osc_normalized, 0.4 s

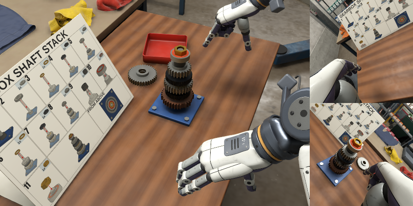R 528 -335 920, 0 0 -100, 100 0 0, 71, tips 15 -12 123, 16 105 124, 6 43 75, -10 39 72, -22 38 65. L 543 121 929, 0 0 -100, -100 0 0, 96, tips 15 12 123, 21 -106 124, 4 -106 125, -13 -107 122, -28 -104 102. Base. Camera 600 469 1435, 11 -72 -69, -99 -16 0

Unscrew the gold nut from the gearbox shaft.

[0.087, 0.051, 0.050, 0.000, 0.000, -0.139, -0.13, 0.001, 0.074, 0.006, -0.001, -0.079, 0.005, 0.000, 0.000, 0.000, 0.002, 0.007, -0.021, 0.005, -0.003, -0.025, 0.000, 0.000, 0.000, 0.000, 0.000, 0.000, -1.00, 0.000, 0.000, 0.000, 0.000, 0.000, 0.000, 0.000, 0.000, 0.000, 0.000, 0.000, 0.000, 0.000, 0.000, 0.000, 0.000, 0.000, 0.000]
